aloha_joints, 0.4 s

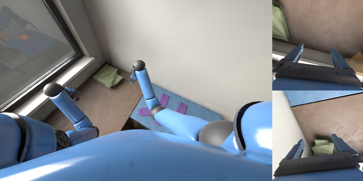R joints -22 24 99 1 -105 -37, 576 -10 271, 28 13 -95, -84 52 -18, 94. L joints 37 8 124 0 -113 21, 414 467 273, 25 18 -95, -83 54 -12, 94. Torso joints 793. Base. Camera 97 -3 902, 50 -2 -87, -4 -100 0
[0.649, 0.137, 2.156, 0.007, -1.978, 0.370, 1.00, -0.387, 0.421, 1.728, 0.016, -1.835, -0.646, 1.00, 0.793, 0.000, 0.000, 0.000]

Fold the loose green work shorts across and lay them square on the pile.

done
